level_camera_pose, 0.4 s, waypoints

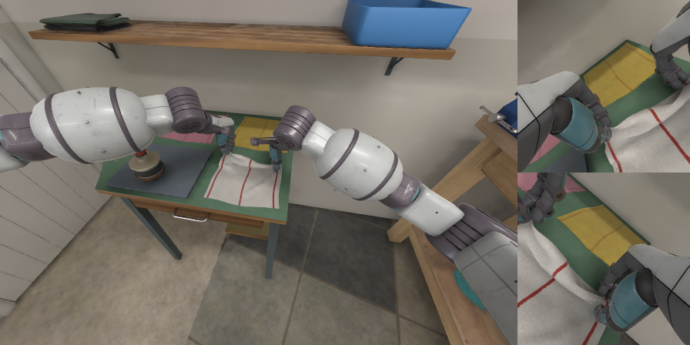R 64 478 503, 0 100 -3, -2 3 100, 19, tips 22 41 151, 30 79 154, 6 83 154. L -116 429 534, 2 100 8, -29 8 -95, 0, tips 23 -52 151, 30 -70 154, 6 -65 152. Base. Head 2 46. Camera 1238, 0 72 70, 100 0 0
R516620376500600497498503600019t500500500i500500500m500500500 L471607383502600508471508405000t500500500i500500500m500500500 B500500500 E500500

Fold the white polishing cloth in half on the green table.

R516620375500600498498502600017t500501500m500498499 L471607384502600507471507405000t502479490i499517493m500503498
